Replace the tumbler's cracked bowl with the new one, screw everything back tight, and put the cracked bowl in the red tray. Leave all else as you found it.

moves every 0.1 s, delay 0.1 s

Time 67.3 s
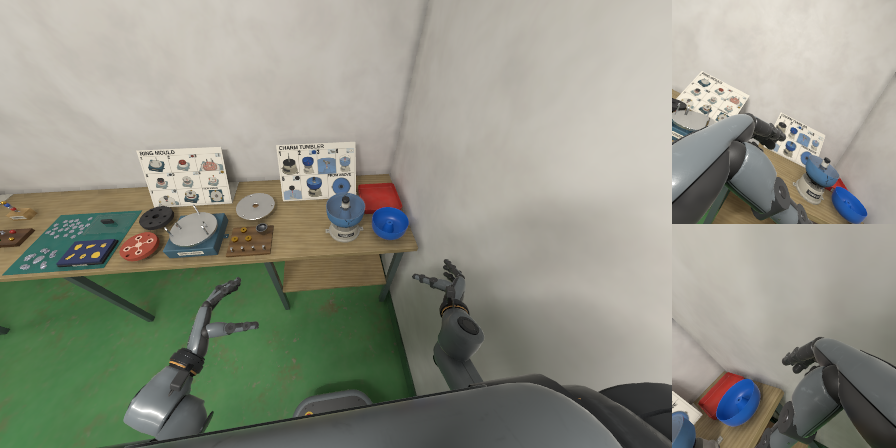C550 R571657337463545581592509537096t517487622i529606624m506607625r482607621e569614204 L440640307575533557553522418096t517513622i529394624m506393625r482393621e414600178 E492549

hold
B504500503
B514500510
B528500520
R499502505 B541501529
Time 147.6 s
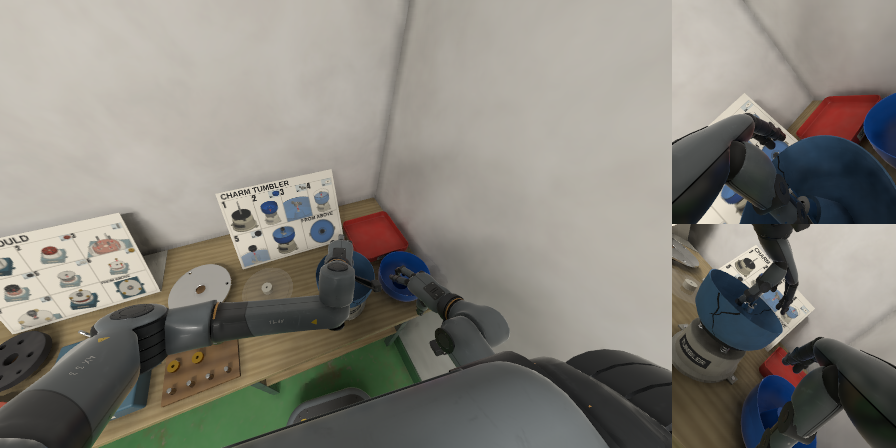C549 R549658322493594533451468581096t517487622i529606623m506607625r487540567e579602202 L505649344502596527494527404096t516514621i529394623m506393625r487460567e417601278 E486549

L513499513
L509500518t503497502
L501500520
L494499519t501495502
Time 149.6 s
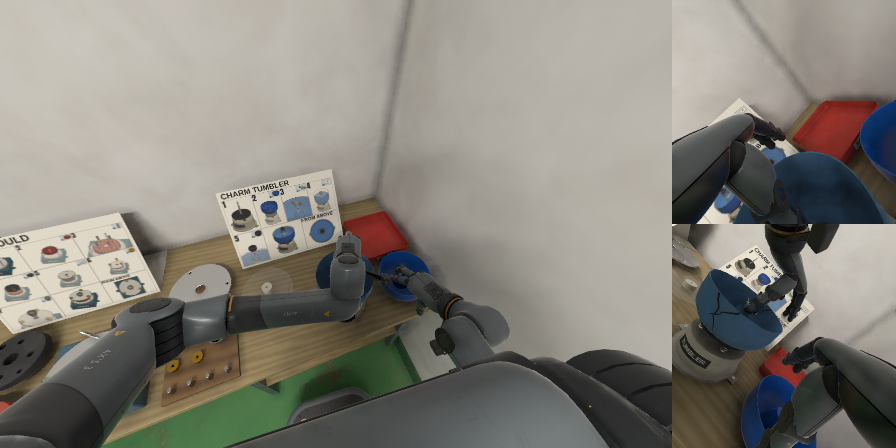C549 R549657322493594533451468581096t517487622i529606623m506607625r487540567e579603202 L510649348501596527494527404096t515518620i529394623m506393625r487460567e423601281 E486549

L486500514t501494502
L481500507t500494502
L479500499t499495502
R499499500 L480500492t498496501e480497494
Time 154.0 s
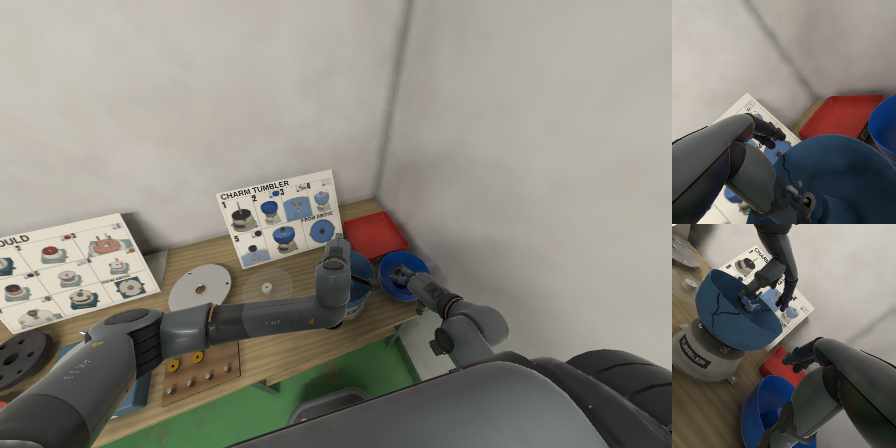C549 R549658322493594533451468581096t517487622i529606623m506607625r487540567e579603202 L503648344502596527495527404096t515513622i529394623m506393625r487460567e415602276 E486549

L509500502t501500500
L509500503
L506499504
L503499502i499507502m500503500
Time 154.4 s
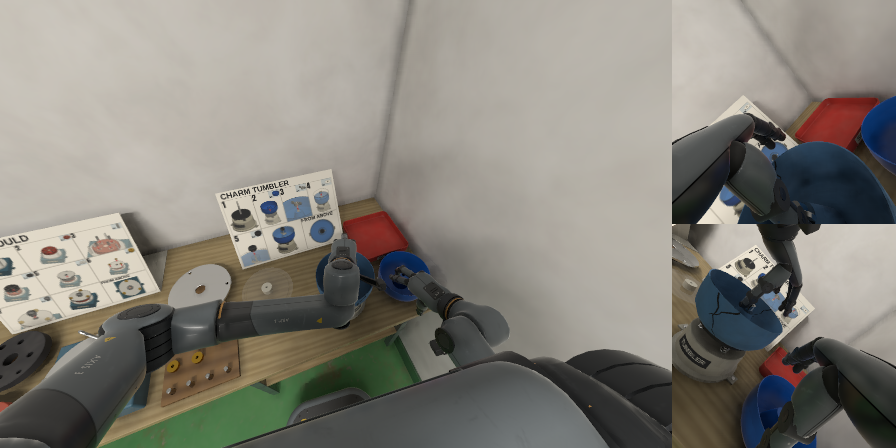C549 R549657322493594533451468581096t517487622i529606623m506607625r487540567e579602202 L507648345501596527495527404096t516514622i529394623m506393625r487460567e419602278 E486549

L500498494i499513502m500508500
L498497486499500500500i499515501m500512500
L496498481497500500500i499511500m500512500
L494501481496500500500i499509499m500512500
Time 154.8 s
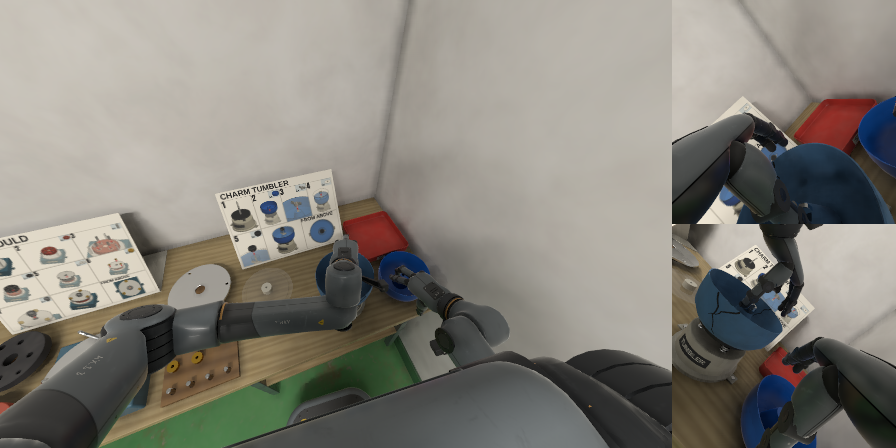C549 R549658322493594533451468581096t517487622i529606623m506607625r487540567e579602202 L507648342501597526495526404093t517513622i528406625m506401625r487460567e419602277 E486549

L493503483496500500500i499511500m500512500
L494503486496500500500i499511500m500512500e493499497
L496503492i499511500m500512500
Li500505500m500511500
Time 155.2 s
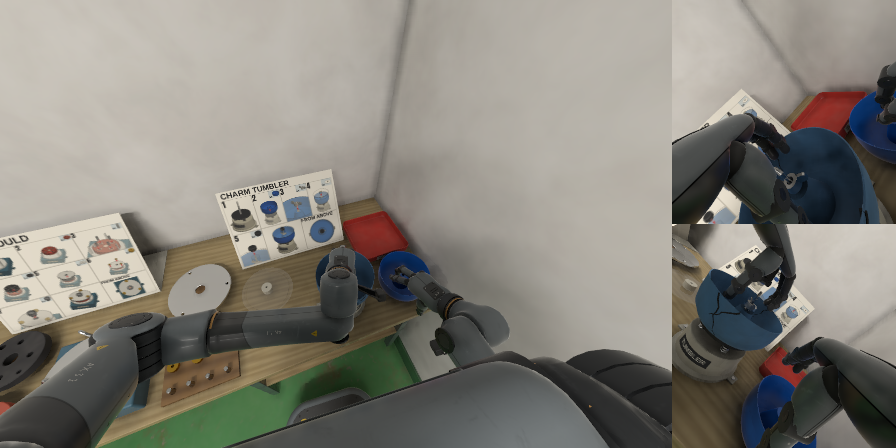C549 R549657322493594533451468581096t517487622i529606623m506607625r487540567e579602202 L505648335502598521495521402079t517513622i527420625m506416625r487460567e415603275 E486549

Li500504500m500505500
Lt500491503i500501500m500500499
Lt500486503i500504499m500501499r500500499
Lt500489501i500501500m500502500r500500501
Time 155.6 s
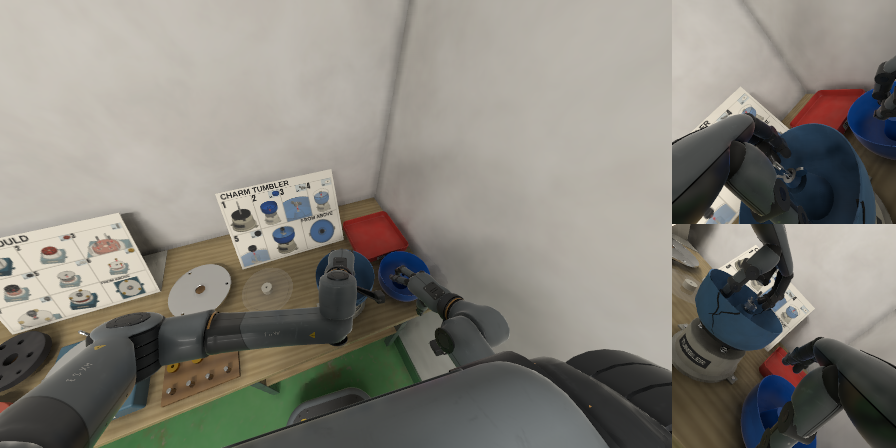C549 R549658322493594533451468581096t517487622i529606623m506607625r487540567e579602202 L505649334502598520495520402070t517512622i526426625m506425625r487460567e415603275 E486549

Lt500489500r500500501
Lt500492499
Lt500490499
Lt500489500
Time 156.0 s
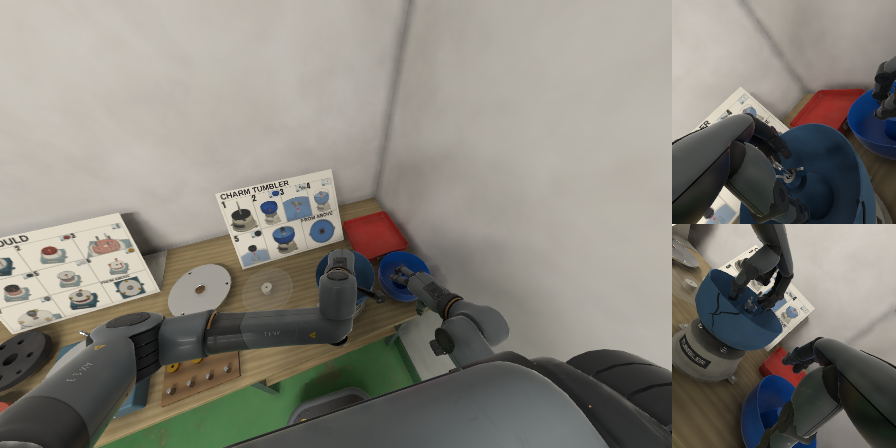C549 R549657322493594533451468581096t517487622i529606623m506607625r487540567e579602202 L505649334501598520495520402053t517496624i526427625m506427624r487460567e415603275 E486549

Lt500487500r500500499
Lt500496500i500502500m500502500
Lt500493499i500504499m500504499r500500497
Lt500497500i500501500m500501500r500500501
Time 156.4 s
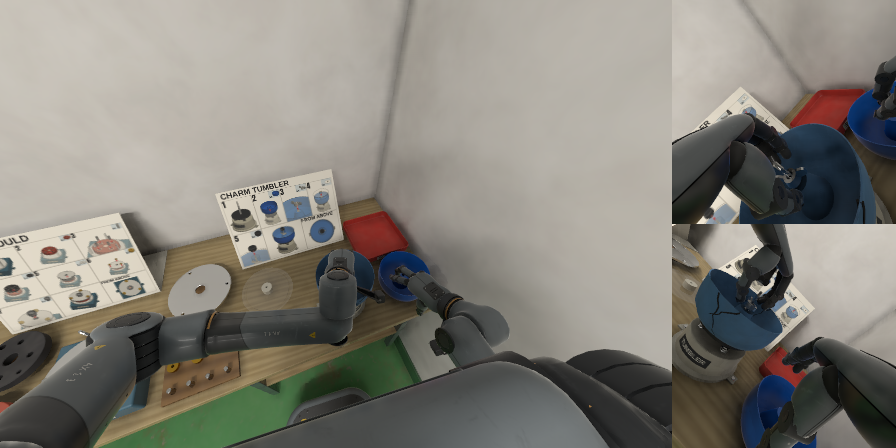C549 R549658322493594533451468581096t517487622i529606623m506607625r487540567e579602202 L505649334501598520495520402039t517483624i526427625m506427624r487460567e415603275 E486549

L500501500497505501500t500495500r500500501
L500503500494512502500t500499500i500501500m500501500r500500501
L499504501492517502500i500501500m500500501
L500504502491518502500t499500500m500499500
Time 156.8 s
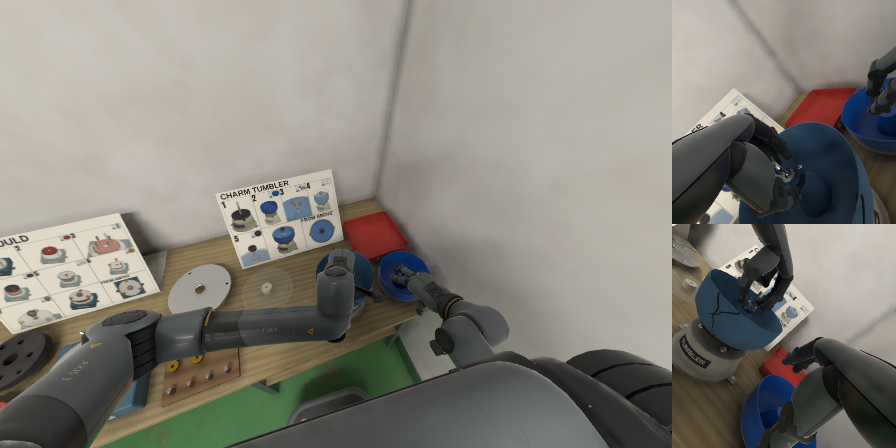C549 R549658322493594533451468581096t517487622i529606623m506607625r487540567e579602202 L505650334501599516487516402034t517479623i526429625m506429624r487460567e413601276 E486549

L500504502491517501500t500495500i500502500m500501500r500500499
L500504501491516501500t500497500m500503500r500500501
L500502501494512501500t500499500i500501500m500501500r500500501e495485509
Lt500496499i500503499m500503499r500500499
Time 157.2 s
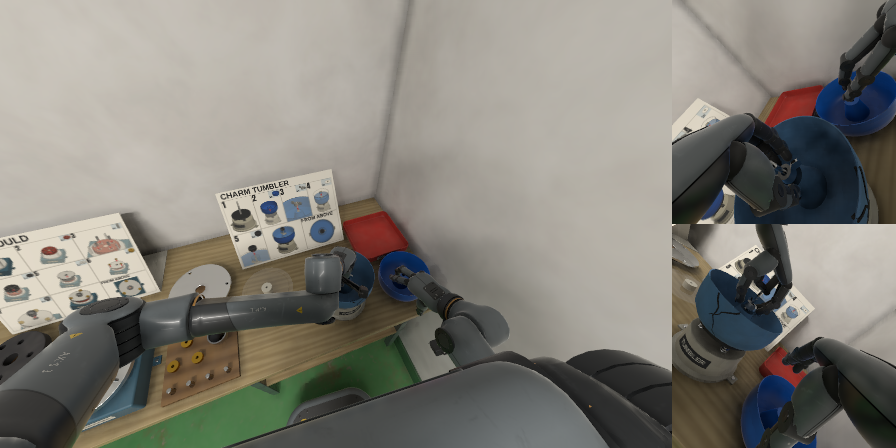C549 R549657322493594533451468581096t517487622i529606623m506607625r487540567e579602202 L505652334501600502462502408029t517477623i526431625m506430625r487460566e409595279 E486549

L499500500t500498500i500501500m500501500r500500499
Lt500498500m500502500
Lt500502501i500498501m500500501r500500501
Lt500497500i500504500m500505500
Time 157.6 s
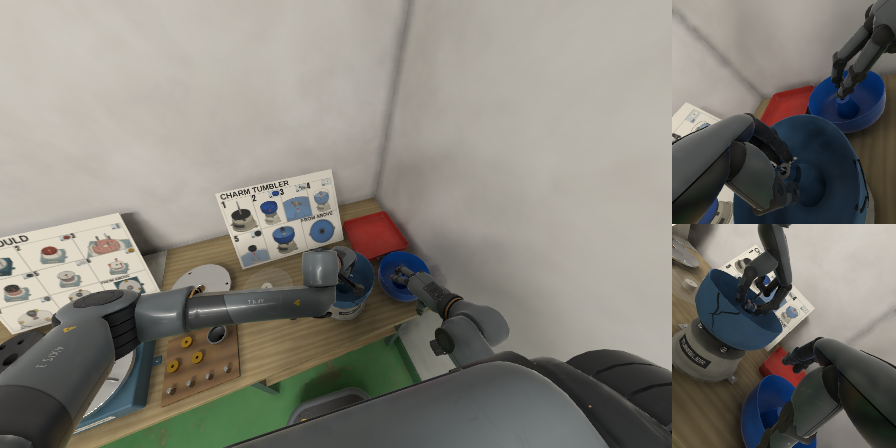C549 R549657322493594533451468581096t517487622i529606623m506607625r487540567e579602202 L504652334500600500457500410026t517474623i525433624m506432624r487460566e409593280 E486549

Lt500496500
Lt500495500i499505500m500506500
Lt500496500i500505500m500505500
Lt500496500i500505500m500505500
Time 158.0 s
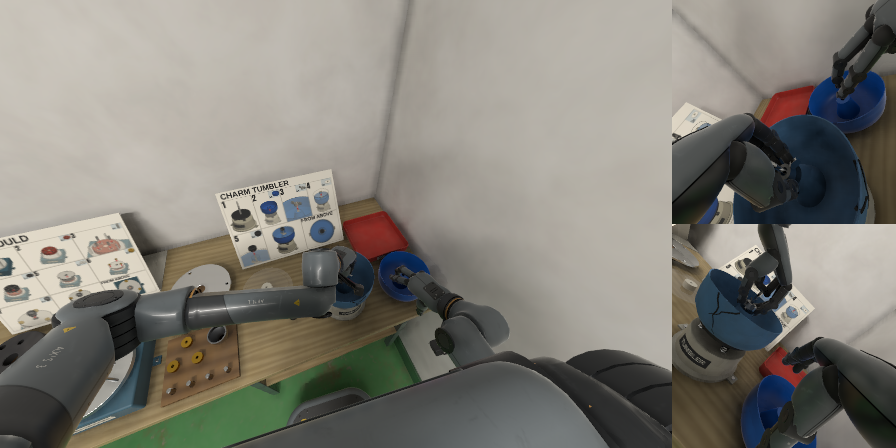C549 R549658322493594533451468581096t517487622i529606623m506607625r487540567e579602202 L504652334500600500457501410018t517471624i525436625m506438625r487460567e409593280 E486549

Lt500499500i500501500m500501500
Lt500495499i500502499m500502499r500500499
Lt501491497i500504498m500504497r500500497
Lt501490497i500505498m500505497
Lt501489497i500506498m500506497r500500497
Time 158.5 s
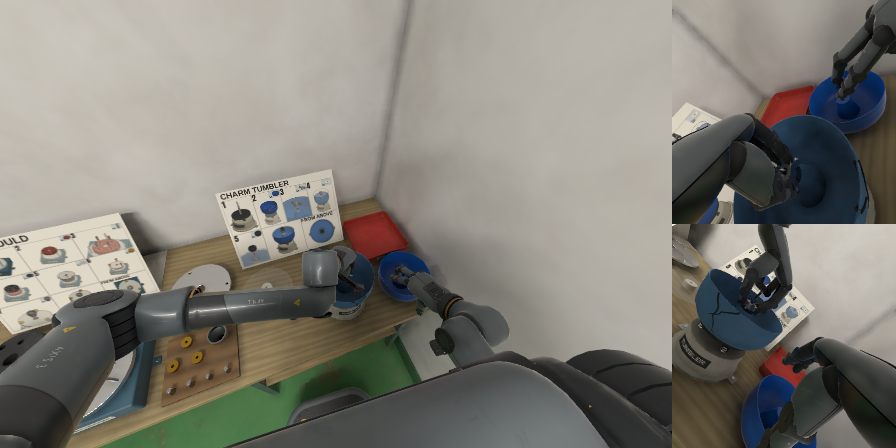C549 R549658322493594533451468581096t517487622i529606623m506607625r487540567e579602202 L505652334500600500457501410015t517470624i525438625m506439625r487460566e409593280 E486549

Lm500506498r500500497
Lr500500497
Lr500500497
hold
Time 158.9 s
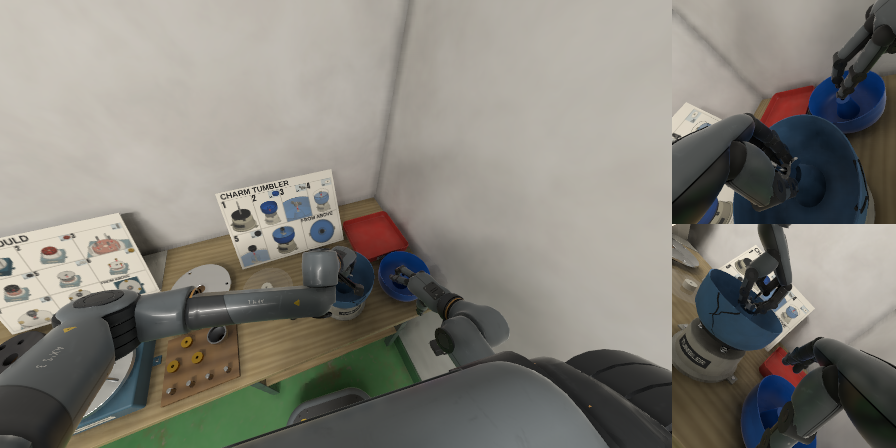C549 R549657322493594533451468581096t517487622i529606623m506607625r487540567e579602202 L505652334500600500457500410015t517470623i525438624m506440624r487460562e409593280 E486549

L500495500m500505498r500500497
L500487500
L500482500
Rt500501500i500499500m500499500 L500482500r500499499
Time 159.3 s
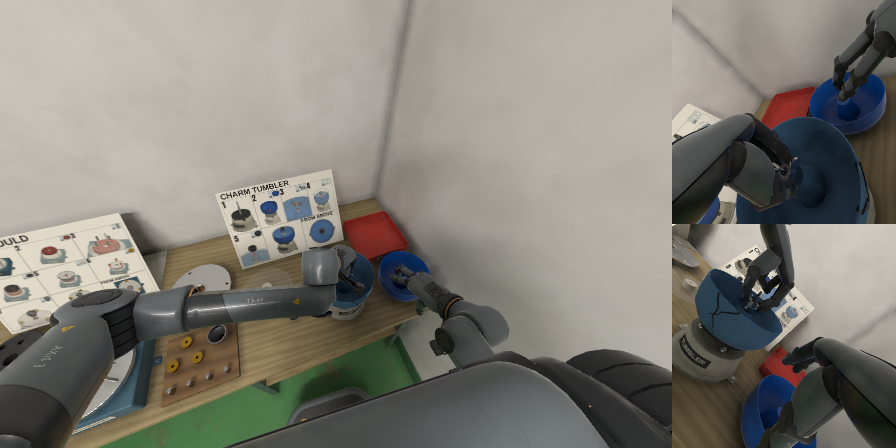C549 R549658322493594533451468581096t517487622i529606623m506607625r487540567e579602202 L505649334500600500457501409015t517470623i525438624m506440624r487460558e408592280 E486549

R498494506t500502500 L501481499
R495485516500499499500t500516504i499492503m500491501r500500498 L500479500
R492475527500498498500t500506502i499494501m500497500r500499500 L498476501r500499499
R490468534500497497500t500506501i499492501m500493500r500500501e503524535 L495472502e494485505
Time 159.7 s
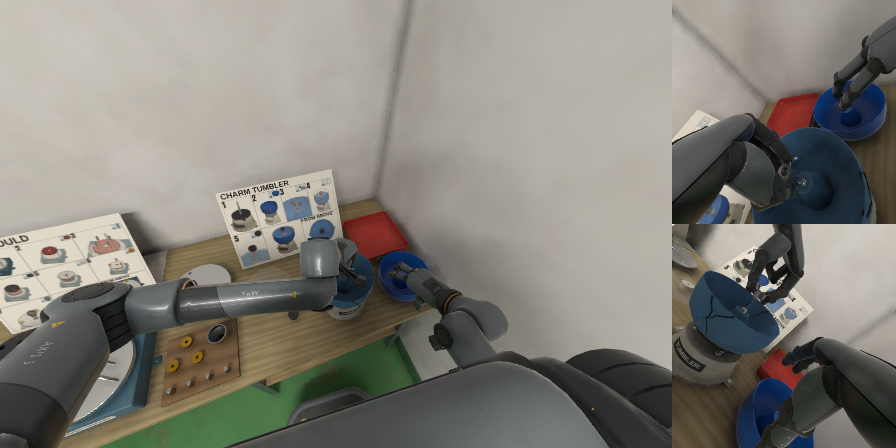C549 R548655325493594533450468581096t517491623i529603624m506604625r487540566e579605205 L505641334500600501457501410015t517470623i525438624m506440624r487459558e407589282 E486549

R488465537499496497500t500506499i499490499m500491499r500500501e506525544 L482480503502497500500e485488497
R485464537498496497500i499490500m500489500 L465491505505493499500e474496483
R477465531497493497500i499490500m500488500 L452501505507491499500e466500472
R467468522495490496500t500505499i499489500m500488500 L447505506508491499500e466500467
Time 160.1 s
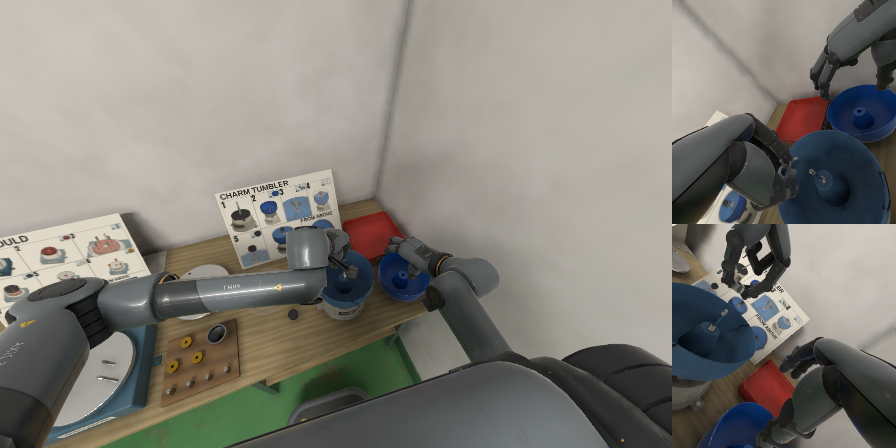C549 R543641340495595531445471578073t517502625i528590625m506593624r487540567e581615222 L496633336501600504462504408015t517470623i525438624m506440624r487458557e400585279 E486549

R461476509492487496500t500510500i499491500m500488500 L446507506509491499500e468499465
R458486497490486496500t500511500i500496500m500495500 L447507507509491498500
R457494487490485496500t500502500i500499500 L447507507508491499500
R456499481490485496500t500512499i499491499m500492499r500500498 L447507507508490499500
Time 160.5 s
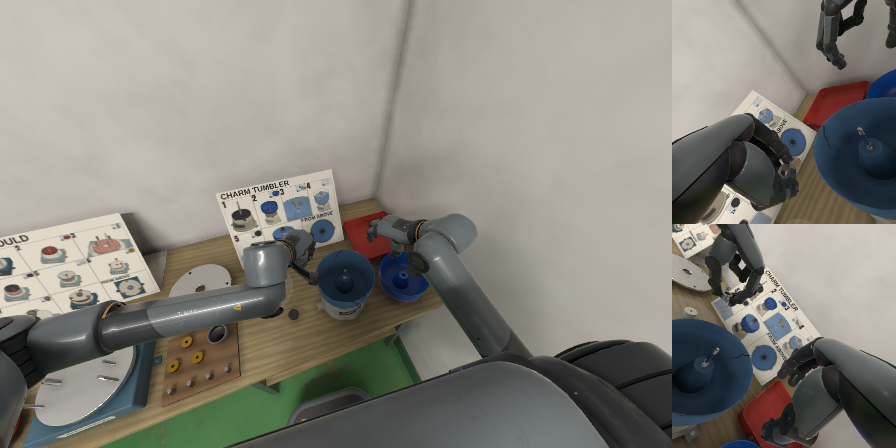C549 R527630345496598520430483570052t517511624i526579625m506580625r487540567e586619246 L474635339502599517475517405015t517470623i525438624m506440624r487458557e387585265 E486549

R457502478489485497500t500501500i500499500m500498500r500501500 L448507506509490499500e481496465
R459504479489486497500t500504500i500498500m500497500r500500501 L449507506509491499500e484494468
R470509485492489498500t500498500i500504500m500503500r500500501 L456506506507493499500
R484515492496494499500i500502500 L467505505505494499500
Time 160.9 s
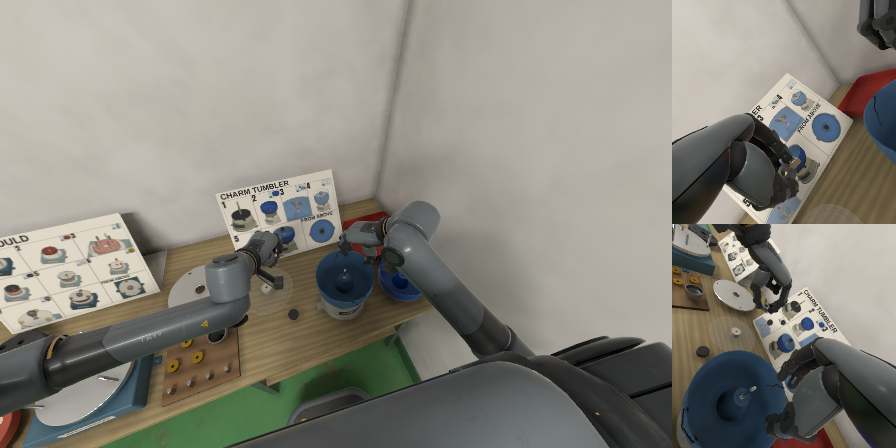C549 R511631337499600506417496556043t517516624i526576625m506576624r487541566e583619261 L455638342501596528487528405015t517470623i525438624m506440624r487458557e378583250 E486549

R495513497 L481502503
R500506499
L500500500501500500500
hold
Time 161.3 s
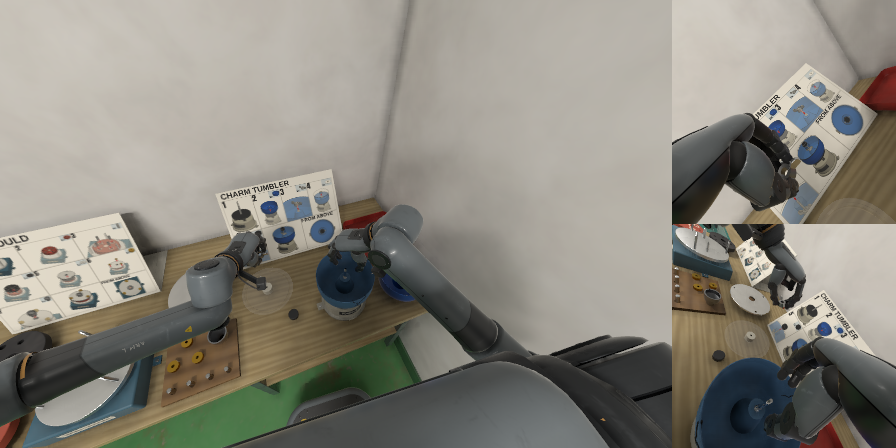C549 R505635334500600500413500549046t517515624i526578625m506578624r487540567e582620262 L442639344500594534494534406015t517470623i525438624m506440624r487458557e376582245 E486549

L500500500
hold
hold
R498511501
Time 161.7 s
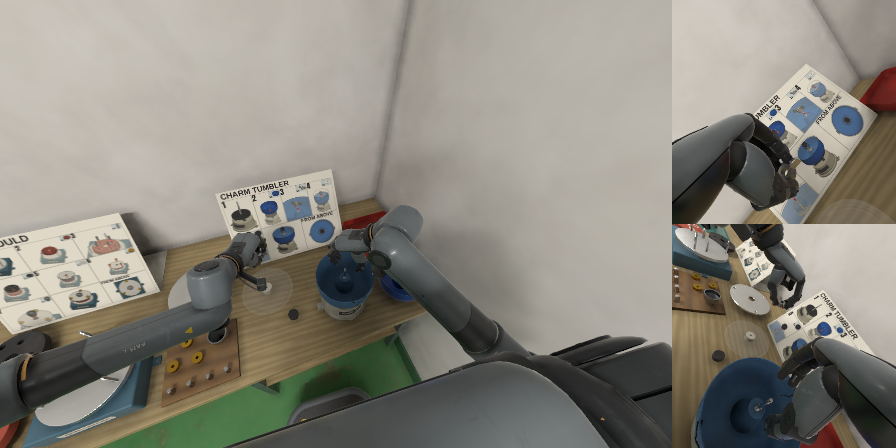C549 R505636334500600501413500549047t517515624i526578625m506579624r487540567e582620262 L443639344500594534494534406015t517470623i525438624m506440624r487458557e376583244 E486549

R496523502
R496532502
R497535502
R498534501
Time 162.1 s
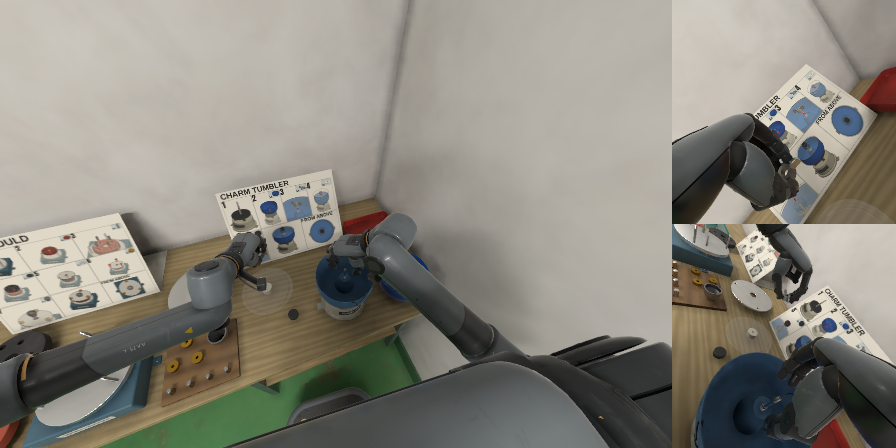C549 R503642335500600500413500550047t517515624i526578625m506579624r487540567e581620260 L442639344500594534494534406015t517470623i525438624m506440624r487458557e376583244 E486549

R500529500e496503490
R500524499500500501500
R500518500
R500510500
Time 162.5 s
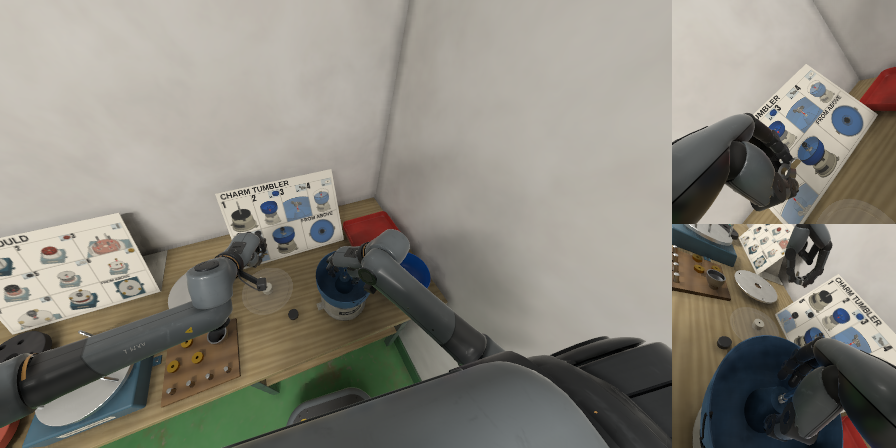C549 R503657335500600500413500549047t517515624i526578625m506579624r487540567e580621257 L443639344500594534494534406015t517470623i525438624m506440624r487458557e376583244 E486549

hold
hold
Rt500503500i500497500m500498500
Rt500505500i500495500m500495500
Rt500505500i499494500
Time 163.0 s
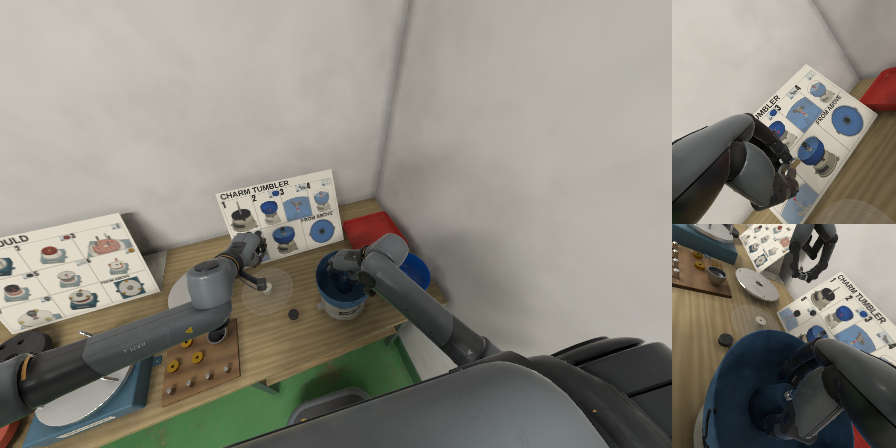C549 R503659335499600500413499550046t517516624i526577625m506578624r487540567e580621256 L443639344500594534494534406015t517470623i525438624m506440624r487458557e376583244 E486549

R500500500t500499500i499494500m500495500
Rt500498500i499494500m500496500
Ri499494500m500496500
Ri500499500m500496500
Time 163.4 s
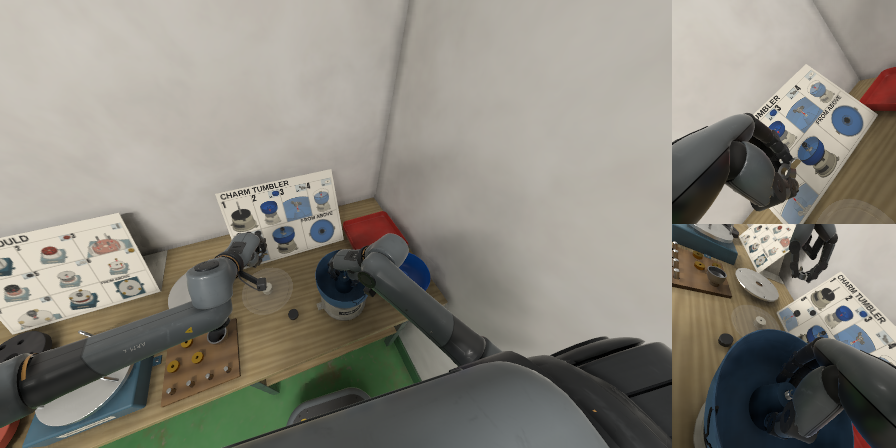C549 R503659335499600500413499550037t517516624i526569625m506571624r487540567e580621256 L443639344500594534494534406015t517470623i525438624m506440624r487458557e376583244 E486549

Rm500496501
Rm500496500
Rt500505499i500496499m500499499
Rt501512498i499493498m500496498r500500498
Rt501516498i499491498m500494498r500500497
Rm500494498r500500497
Rm500493498r500500497
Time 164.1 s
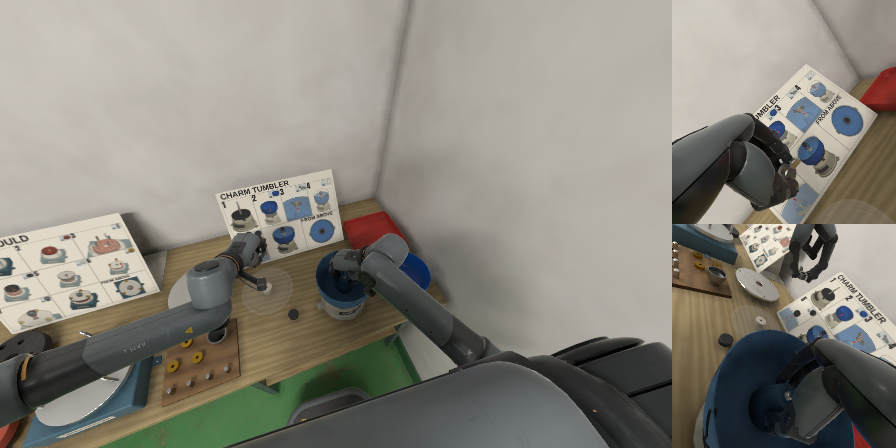C549 R503659335499600500413499550033t517518623i525567624m506568624r487540565e580621256 L443639344500594534494534406015t517470623i525438624m506440624r487458557e376583244 E486549

Rr500500497
Rr500500497
Rr500500497
R500498500
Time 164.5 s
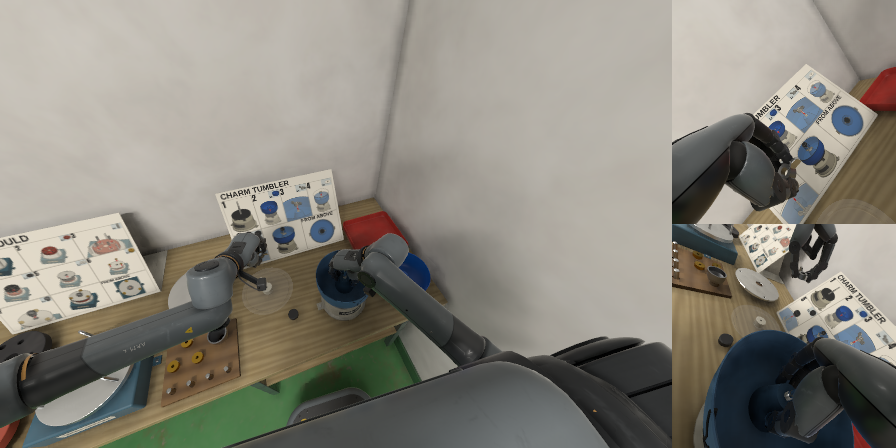C549 R503659335500600500413499550032t517518624i525567625m506568624r487540561e580621256 L443639344500594534494534406015t517470623i525438624m506440624r487458557e376583244 E486549

R500488500r500501497
R500476500
R500467500t501516497i499491498r500501498
R500463500t501515497i499492498r500501499
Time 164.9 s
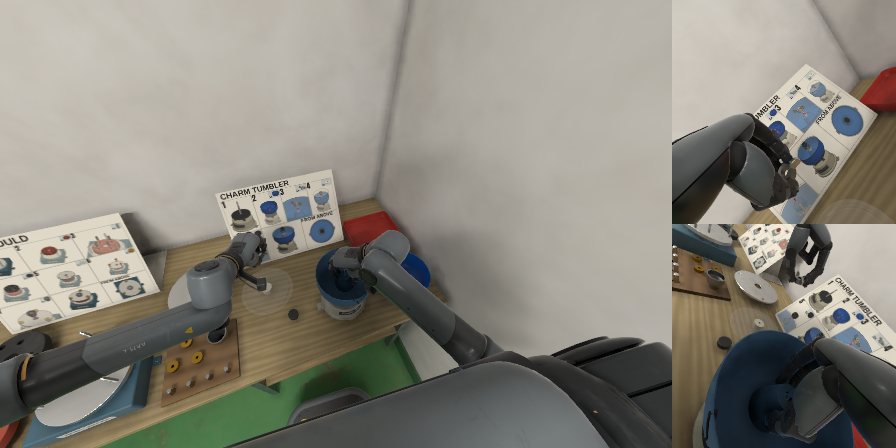C549 R503655335499600500413499550032t517519624i525567625m506567624r487541558e581621257 L443639344500594534494534406015t517470623i525438624m506440624r487458557e376583244 E486549

R500462500t501517496i499491497m500492497r500501499
R500463500t502519496i499490497m500491497r500501499
R500463500t502520496
R502465502500501499500e495499516
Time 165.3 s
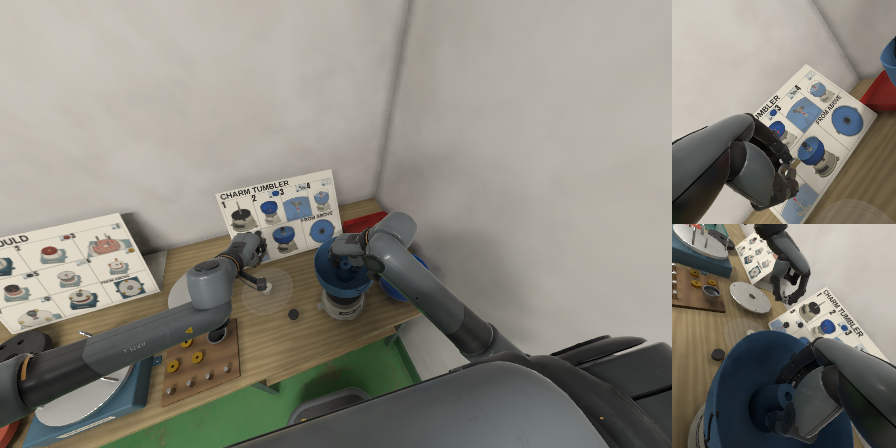C549 R503639335499600501413499550032t516519623i525566624m506567625r486542557e581620262 L443639344500594534494534406015t517470623i525438624m506440624r487458557e376583244 E486549

R507470513500504499500
R512477526500507500500
R518487538500510500500 Lt500490497r500499500
R522495546500513500500
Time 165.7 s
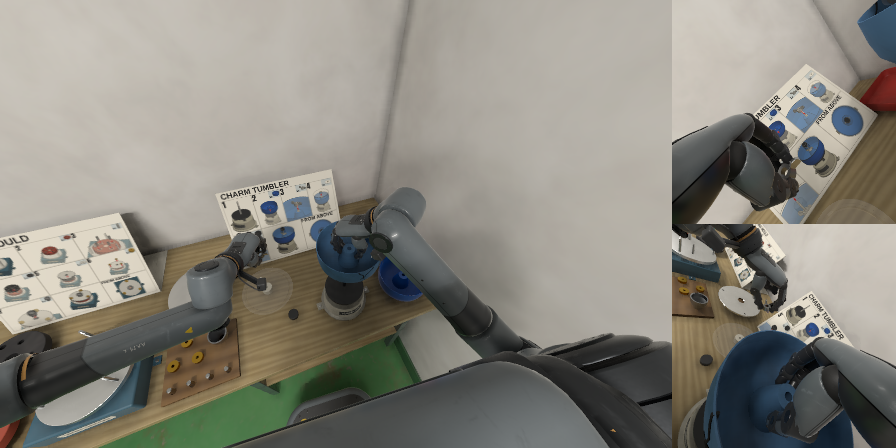C549 R506626341500600501416500554031t516519624i525566624m506568625r486543556e579620270 L443639344500594534494534406015t517470623i525438624m506440624r487458557e376583245 E486549

R523499549500514500500
R523499549500514500500 Lt500492498i500505499
R524499548501514500500 Lt500493499i500504500m500504499
R524499548501514500500
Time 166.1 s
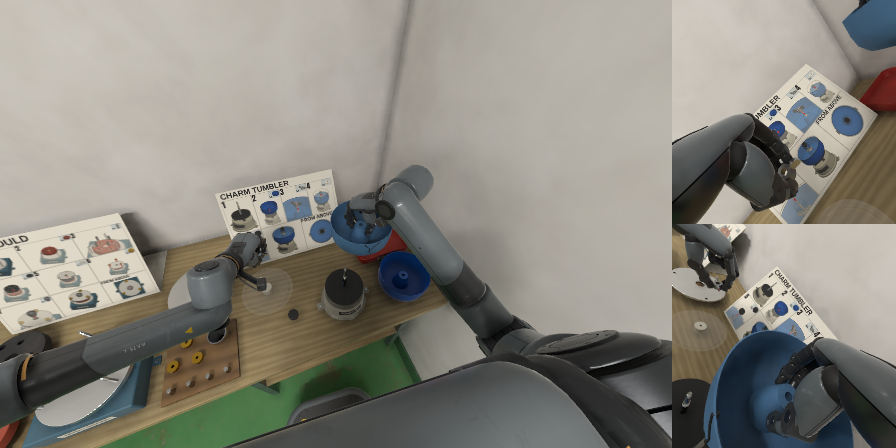C549 R515625361500600499428500570031t516519624i525566624m506568625r486543556e577617279 L442639344500594534494534406015t516470623i525438624m506440625r486457557e376583244 E486549

R524499549501515500500 Li500504499
R524501549501515499500 Lt501492498
R523506548501514499500
R522513545501513500500
